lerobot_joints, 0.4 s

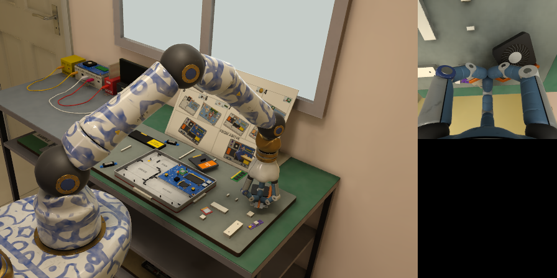R joints 25 46 0 86 0 48 9, 540 -229 43, 0 0 -100, 82 -57 0, 3, tips 0 -9 132, 8 4 132, -9 6 133. Torso joints 519. Base. Camera -360 -677 812, 70 50 -50, 61 -79 7
{"j1.pos": 25.5, "j2.pos": 46.3, "j3.pos": 0.1, "j4.pos": 86.1, "j5.pos": -0.3, "j6.pos": 47.6, "j7.pos": 9.2, "grip.pos": 2, "thumb_x.pos": 0.0, "thumb_y.pos": -9.0, "thumb_z.pos": 132.4, "index_x.pos": 8.2, "index_y.pos": 4.1, "index_z.pos": 132.5, "middle_x.pos": -9.3, "middle_y.pos": 5.8, "middle_z.pos": 132.6, "t1.pos": 519.2, "forward.pos": 0.0, "left.pos": 0.0, "turn_left.pos": 0.0}

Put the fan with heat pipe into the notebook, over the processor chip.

{"j1.pos": 25.1, "j2.pos": 44.6, "j3.pos": 0.3, "j4.pos": 86.7, "j5.pos": -0.5, "j6.pos": 48.9, "j7.pos": 8.9, "grip.pos": 0, "thumb_x.pos": 0.0, "thumb_y.pos": -6.5, "thumb_z.pos": 130.1, "index_x.pos": 4.2, "index_y.pos": 4.1, "index_z.pos": 130.5, "middle_x.pos": -3.9, "middle_y.pos": 2.6, "middle_z.pos": 129.4, "t1.pos": 519.2, "forward.pos": 0.0, "left.pos": 0.0, "turn_left.pos": 0.0}
